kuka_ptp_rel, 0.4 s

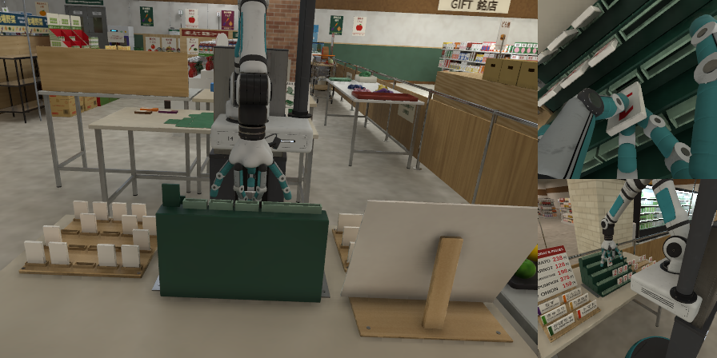R joints -4 20 116 0 44 4, 527 38 171, 0 0 -100, 100 1 0, 5, tips 0 -11 146, 90 -29 145, 7 8 147, -6 8 147, -89 -29 145. Torso joints 714. Base. Camera 1388 75 531, -94 1 -34, -1 100 4

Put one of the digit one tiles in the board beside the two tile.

PTP_REL {A1 0.18, A2 0.07, A3 -0.03, A4 0.00, A5 -0.05, A6 -0.18}
GRIP(0.0)
